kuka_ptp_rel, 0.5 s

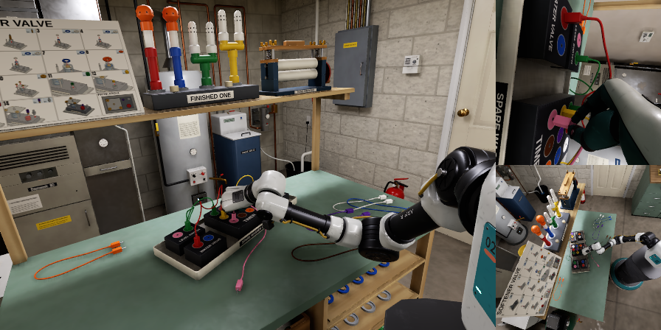R joints 16 37 102 8 -62 -27, 544 -509 97, 27 -70 -66, 94 34 3, 0, tips 15 37 124, 16 53 126, 6 45 66, -10 42 59, -22 41 53. Torso joints 327. Base. Camera 284 299 547, 23 -92 -32, -97 -22 -6

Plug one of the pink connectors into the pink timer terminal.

PTP_REL {A1 -1.05, A2 0.13, A3 -0.99, A4 -0.16, A5 1.89, A6 0.49}
GRIP(0.4)
SET_thumb({thumb_x 0.2, thumb_y 4.0, thumb_z -1.6})
SET_index({index_x 1.0, index_y -2.5, index_z -1.0})
SET_middle({middle_x 0.0, middle_y -0.2, middle_z -1.3})
SET_ring({ring_x -0.1, ring_y 0.5, ring_z -1.1})
SET_little({little_x -0.4, little_y -0.1, little_z -1.1})
